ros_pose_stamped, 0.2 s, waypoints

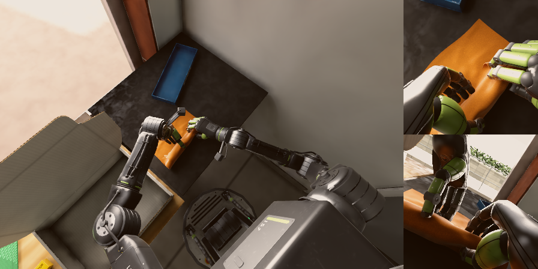R 477 -146 29, 42 30 -86, 87 15 48, 19, tips 15 29 124, 21 62 125, 4 65 125, -13 64 122, -27 61 109. L 472 -76 42, -60 -16 -78, -79 20 57, 42, tips 16 -20 125, 21 -78 126, 4 -76 125, -13 -77 122, -28 -79 109. Base. Camera 257 48 835, 22 -26 -94, -66 -75 5
right_pose: {position: {x: 0.4765, y: -0.1464, z: 0.0291}, orientation: {x: 0.598, y: 0.755, z: 0.258, w: 0.072}}
right_gripper: {position: 0.0193}
right_thumb: {thumb_x: 0.0145, thumb_y: 0.0294, thumb_z: 0.1241}
right_index: {index_x: 0.0210, index_y: 0.0625, index_z: 0.1248}
right_middle: {middle_x: 0.0039, middle_y: 0.0649, middle_z: 0.1254}
right_ring: {ring_x: -0.0125, ring_y: 0.0642, ring_z: 0.1220}
right_little: {little_x: -0.0271, little_y: 0.0612, little_z: 0.1091}
left_pose: {position: {x: 0.4719, y: -0.0765, z: 0.0423}, orientation: {x: 0.616, y: -0.715, z: -0.145, w: 0.299}}
left_gripper: {position: 0.0425}
left_thumb: {thumb_x: 0.0156, thumb_y: -0.0198, thumb_z: 0.1246}
left_index: {index_x: 0.0209, index_y: -0.0780, index_z: 0.1256}
left_middle: {middle_x: 0.0041, middle_y: -0.0765, middle_z: 0.1255}
left_ring: {ring_x: -0.0129, ring_y: -0.0766, ring_z: 0.1215}
left_little: {little_x: -0.0278, little_y: -0.0790, little_z: 0.1095}
base: {forward: 0.0000, left: 0.0000, turn_left: 0.000}

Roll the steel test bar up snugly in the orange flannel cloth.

right_pose: {position: {x: 0.4820, y: -0.1461, z: 0.0318}, orientation: {x: 0.616, y: 0.761, z: 0.201, w: 0.018}}
right_gripper: {position: 0.0043}
right_thumb: {thumb_x: 0.0168, thumb_y: 0.0499, thumb_z: 0.1182}
right_index: {index_x: 0.0206, index_y: 0.0540, index_z: 0.1221}
right_middle: {middle_x: 0.0040, middle_y: 0.0577, middle_z: 0.1229}
right_ring: {ring_x: -0.0125, ring_y: 0.0599, ring_z: 0.1205}
right_little: {little_x: -0.0270, little_y: 0.0612, little_z: 0.1091}
left_pose: {position: {x: 0.4777, y: -0.0569, z: 0.0535}, orientation: {x: 0.640, y: -0.706, z: -0.098, w: 0.286}}
left_gripper: {position: 0.0523}
left_thumb: {thumb_x: 0.0143, thumb_y: -0.0119, thumb_z: 0.1248}
left_index: {index_x: 0.0209, index_y: -0.0800, index_z: 0.1256}
left_middle: {middle_x: 0.0038, middle_y: -0.0802, middle_z: 0.1257}
left_ring: {ring_x: -0.0129, ring_y: -0.0806, ring_z: 0.1215}
left_little: {little_x: -0.0278, little_y: -0.0830, little_z: 0.1095}
